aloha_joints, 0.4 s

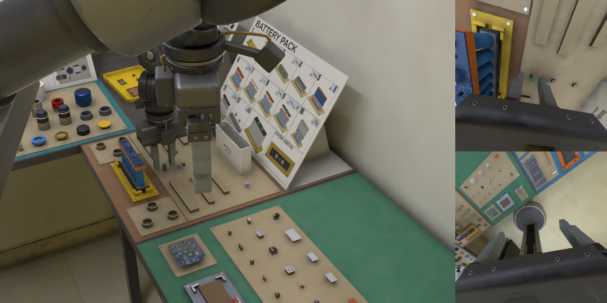R joints 120 18 -95 131 -74 24 -154, 372 -107 458, 0 0 -100, 0 -100 0, 110. L joints 52 69 -108 95 -37 -17 41, 307 513 25, 0 0 -100, 93 36 0, 29. Torso joints 920. Base. Camera 350 -723 868, 8 83 -55, 99 -10 -1
[0.908, 1.206, -1.886, 1.657, -0.641, -0.291, 0.710, 0.26, 2.091, 0.307, -1.657, 2.294, -1.285, 0.417, -2.685, 1.00, 0.920, 0.000, 0.000, 0.000]

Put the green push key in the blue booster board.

[0.907, 1.207, -1.886, 1.657, -0.638, -0.292, 0.709, 0.06, 2.091, 0.306, -1.657, 2.294, -1.285, 0.417, -2.686, 1.00, 0.920, 0.000, 0.000, -0.001]
